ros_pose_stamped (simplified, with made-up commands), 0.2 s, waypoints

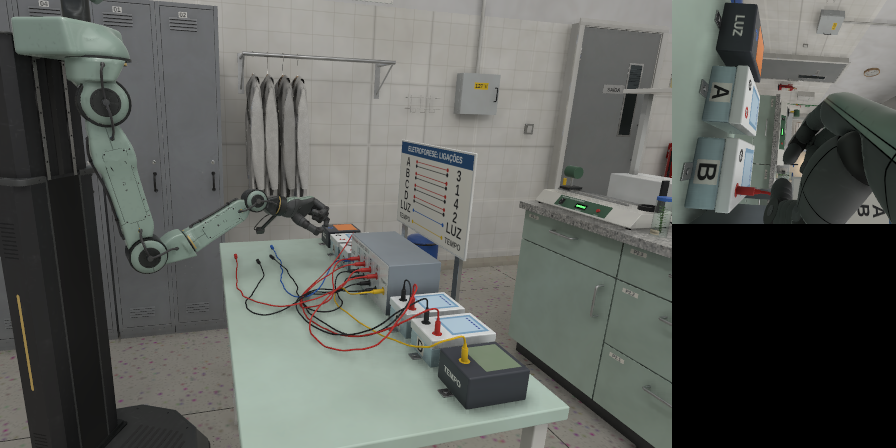R 572 391 136, 86 0 -51, 15 96 24, 9, tips 22 36 129, 23 76 131, 8 52 87, -13 48 78. Base. Camera 874 -1022 528, -18 95 -25, 98 20 3
pose: {position: {x: 0.5724, y: 0.3908, z: 0.1360}, orientation: {x: 0.125, y: 0.860, z: 0.070, w: 0.490}}
gripper: {position: 0.0094}
thumb: {thumb_x: 0.0220, thumb_y: 0.0356, thumb_z: 0.1285}
index: {index_x: 0.0234, index_y: 0.0763, index_z: 0.1307}
middle: {middle_x: 0.0081, middle_y: 0.0519, middle_z: 0.0869}
ring: {ring_x: -0.0134, ring_y: 0.0484, ring_z: 0.0776}
base: {forward: 0.0000, left: 0.0000, turn_left: 0.000}

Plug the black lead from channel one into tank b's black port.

pose: {position: {x: 0.5348, y: 0.3804, z: 0.1370}, orientation: {x: 0.182, y: 0.895, z: 0.102, w: 0.393}}
gripper: {position: 0.0093}
thumb: {thumb_x: 0.0225, thumb_y: 0.0362, thumb_z: 0.1285}
index: {index_x: 0.0233, index_y: 0.0764, index_z: 0.1306}
middle: {middle_x: 0.0081, middle_y: 0.0522, middle_z: 0.0887}
ring: {ring_x: -0.0134, ring_y: 0.0486, ring_z: 0.0791}
